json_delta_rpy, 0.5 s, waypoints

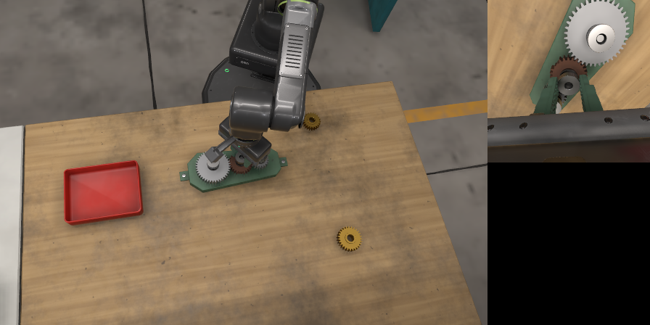R 590 31 74, 0 0 -100, -44 -90 0, 28. Base. Camera 952 85 929, -38 -5 -92, -29 96 7

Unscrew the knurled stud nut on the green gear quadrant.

{"arm": {"position": {"x": 0.1, "y": -1.1, "z": -0.4}, "rotation": {"roll": 0.0, "pitch": 0.1, "yaw": 12.3}, "grip": 0.39}, "base": {"forward": 0.1, "left": -0.2, "turn_left": 0.0}}
